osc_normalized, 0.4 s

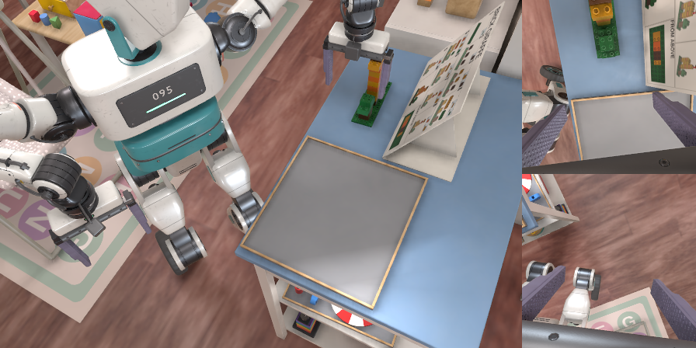R 369 -241 990, 0 0 -100, 0 -100 0, 128. L 289 440 981, 0 0 -100, 84 55 0, 128. Camera 932 -99 1829, -53 20 -82, 50 86 -11

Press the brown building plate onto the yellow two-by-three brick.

done
